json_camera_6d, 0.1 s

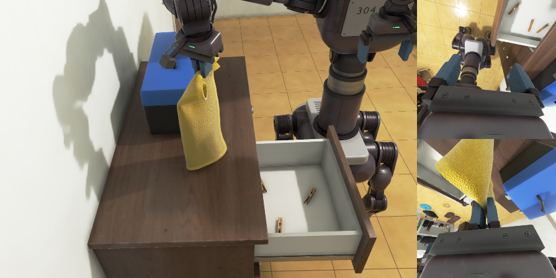R -12 -171 887, 12 60 79, -86 -33 38, 8. L 447 -217 936, 6 74 67, -100 4 5, 94. Camera 949, -6 -74 -66
{"right": {"position": [-0.012, -0.171, 0.887], "rotation": [-0.496, 0.723, -0.482, -0.861, -0.334, 0.384], "gripper": 0.008}, "left": {"position": [0.447, -0.217, 0.936], "rotation": [-0.007, 0.670, -0.743, -0.998, 0.043, 0.048], "gripper": 0.094}}

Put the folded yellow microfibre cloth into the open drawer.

{"right": {"position": [0.028, -0.183, 0.884], "rotation": [-0.624, 0.670, -0.402, -0.765, -0.419, 0.489], "gripper": 0.005}, "left": {"position": [0.447, -0.217, 0.936], "rotation": [-0.008, 0.670, -0.743, -0.998, 0.042, 0.048], "gripper": 0.094}}
